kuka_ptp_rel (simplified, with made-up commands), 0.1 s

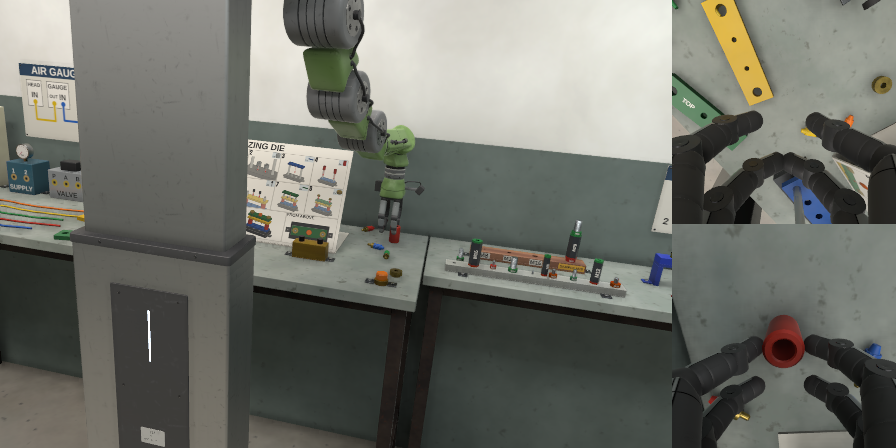R joints 11 33 17 36 148 104 -41, 618 -300 45, 0 0 -100, -100 3 0, 30, tips 18 -23 147, 18 23 147, -18 24 146, -18 -24 146. L joints 31 -16 76 51 123 144 -123, 440 408 187, 0 0 -100, 82 -57 0, 32, tips 18 24 146, 18 -24 146, -18 -6 146, -18 6 146. Torso joints 791. Base. Camera -866 -436 499, 94 19 -30, 22 -97 7

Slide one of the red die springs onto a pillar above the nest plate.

R: PTP_REL {A1 0.02, A2 0.18, A3 -0.13, A4 -0.13, A5 0.05, A6 -0.11, A7 0.03}
R: GRIP(11.9)
R: SET_thumb({thumb_x 0.0, thumb_y -3.3, thumb_z -0.3})
R: SET_index({index_x 0.0, index_y 3.1, index_z -0.3})
L: GRIP(32.0)
